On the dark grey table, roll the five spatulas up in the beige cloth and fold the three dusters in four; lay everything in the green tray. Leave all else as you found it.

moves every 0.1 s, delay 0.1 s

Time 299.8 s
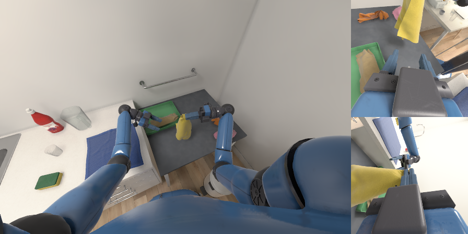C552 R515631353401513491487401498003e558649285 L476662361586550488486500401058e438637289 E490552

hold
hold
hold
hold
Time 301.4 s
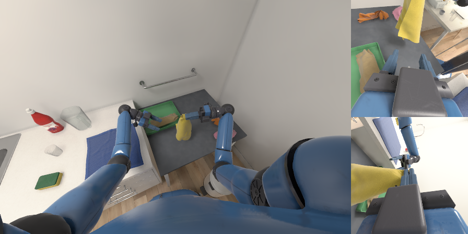C552 R515631353401513491487401498003e558649285 L476662361586550488486500401058e438637289 E490552

hold
hold
hold
hold
hold
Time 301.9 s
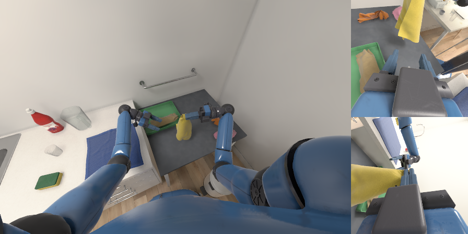C552 R515631353401513491487401498003e558649285 L476662361586550488486500401058e438637289 E490552

hold
hold
hold
L502499501501502501488
L505498503502505503500
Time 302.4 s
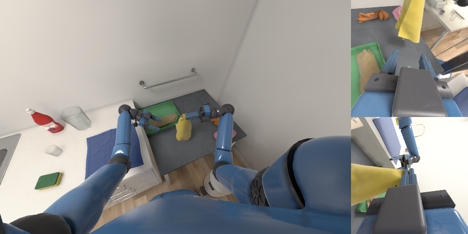C552 R515631353401513491487401498003e558649285 L476662361586550488486500401058e438637289 E490552

L507496505503508505500
L509496506505510506500
L510496507505511506500
L510495507505511506500
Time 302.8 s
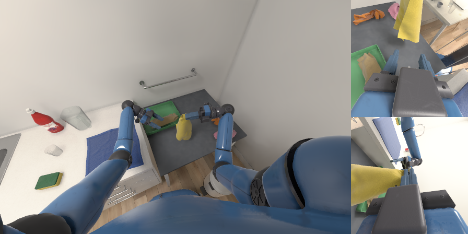C552 R515631353401513491487401498003e558649285 L479661363581556481475504403049e440633294 E490552

L510494507505511506500
L510495506505511505500
L512498506505511505500
L515502505505510506500
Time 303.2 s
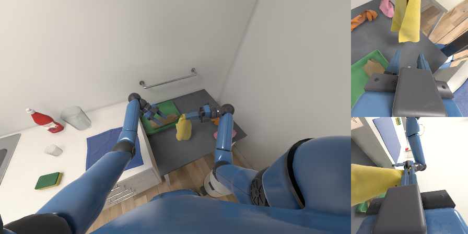C552 R515631353401513491487401498003e558649285 L483659366572564472458508410046e444626302 E490552

L518504504505510506500
L520506503505511506500
L520506503505511506500
L519506502505510506500
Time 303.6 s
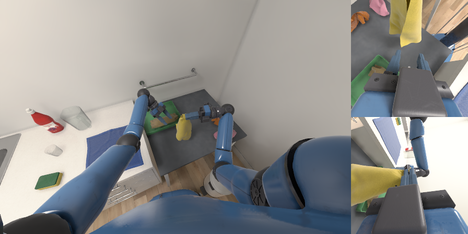C552 R515631353401513491487401498003e558649285 L491661368560572466443510419046e450620308 E490552

L516505502505508505500
L511503502503506503500
L505501501501503502500
hold
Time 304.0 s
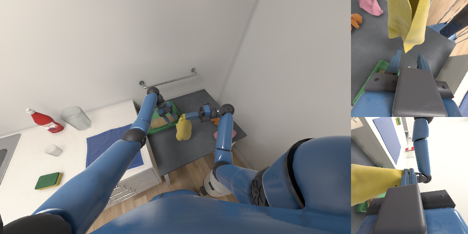C552 R515631353401513491487401498003e558649285 L498663369550578464432510427046e457614311 E490552

hold
hold
hold
L502502499500500500492
